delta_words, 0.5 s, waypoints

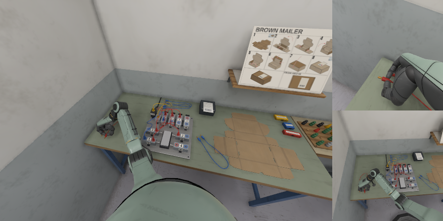R -415 715 453, -7 96 -29, -98 -2 19, 1, tips 22 40 129, 25 67 131, 8 53 77, -14 51 69. Base. Head 7 46. Camera 755, 0 72 70, 100 0 0

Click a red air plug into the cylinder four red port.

R right 99 up 55 away 3 tipaway 13 ccw 2 tipleft 1 close 1t501507497i501493496m500501499r501500499 B500500500 E500503
